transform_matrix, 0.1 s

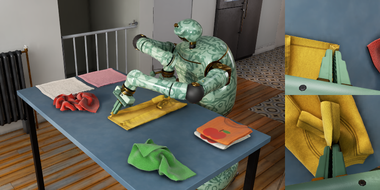R 394 96 863, 0 -10 -99, 0 -99 10, 3. L 710 146 849, 43 -25 -87, 25 -89 38, 4. Base. Camera 1166 1498 1553, -38 -84 -40, -91 41 0
right matrix: 1.000 -0.004 0.001 0.394 -0.004 -0.995 -0.103 0.096 0.002 0.103 -0.995 0.863; gripper: 0.003
left matrix: 0.871 0.246 0.425 0.710 0.375 -0.892 -0.251 0.146 0.318 0.378 -0.869 0.849; gripper: 0.004
base: 0.000 0.000 0.000

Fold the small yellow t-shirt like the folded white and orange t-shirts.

right matrix: 0.999 -0.048 -0.001 0.392 -0.047 -0.988 -0.147 0.106 0.006 0.147 -0.989 0.846
left matrix: 0.871 0.245 0.426 0.710 0.376 -0.891 -0.255 0.143 0.317 0.382 -0.868 0.838; gripper: 0.001
